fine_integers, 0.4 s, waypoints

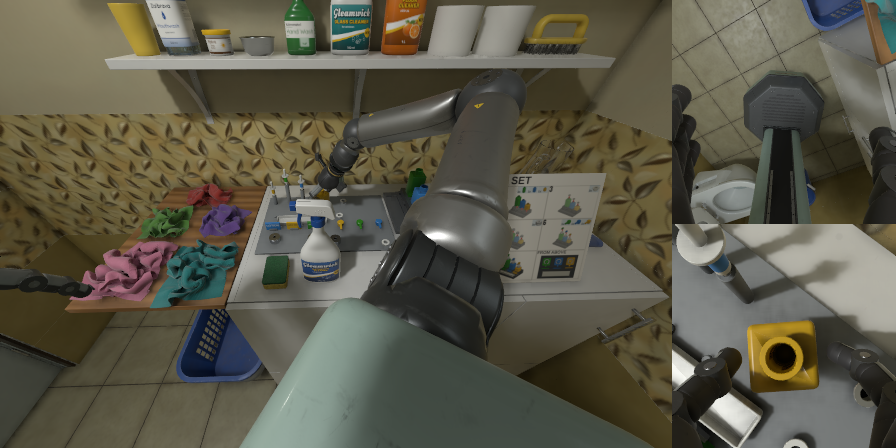R 484 -654 920, 49 -15 -86, -27 -96 1, 64, tips 0 -42 145, 23 103 129, 0 40 147, -23 102 129. L 485 29 1132, 0 0 -100, 0 -100 0, 126, tips 0 76 145, 23 -74 147, 0 -74 147, -23 -74 147. Base. Head -61 42. Camera 95 -75 1406, 36 -64 -68, -87 -49 0
48409,-65447,91985,29250,-4002,8037,6382,0,-4160,14496,2303,10261,12906,0,3992,14659,-2303,10248,12892,48450,2915,113170,-31399,0,28,12610,0,7574,14486,2303,-7404,14655,0,-7404,14655,-2303,-7405,14655,0,0,0,-10562,7408

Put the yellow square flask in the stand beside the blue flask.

48414,-65481,91970,29250,-4002,8034,5031,0,-3441,14499,2303,10308,12940,0,3242,14662,-2303,10256,12883,48477,2899,113161,-31400,10,7,12610,0,7574,14486,2303,-7404,14655,0,-7404,14655,-2303,-7405,14655,3,4,5,-10557,7406
